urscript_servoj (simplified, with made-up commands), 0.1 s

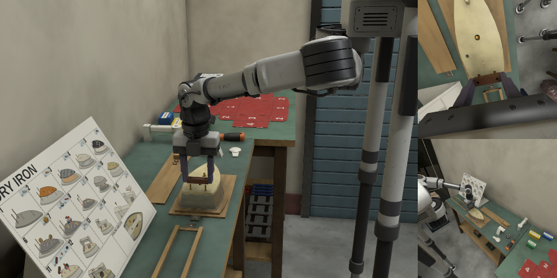R joints -86 105 102 127 85 71 52, 590 163 897, 0 0 -100, -100 1 0, 55. Torso joints 667. Base. Camera 361 1178 1399, 18 -92 -36, -98 -18 -3
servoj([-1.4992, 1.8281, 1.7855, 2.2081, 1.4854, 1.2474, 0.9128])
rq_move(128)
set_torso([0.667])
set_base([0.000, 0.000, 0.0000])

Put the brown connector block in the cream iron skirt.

servoj([-1.4930, 1.8237, 1.7924, 2.2056, 1.4921, 1.2445, 0.9083])
rq_move(149)
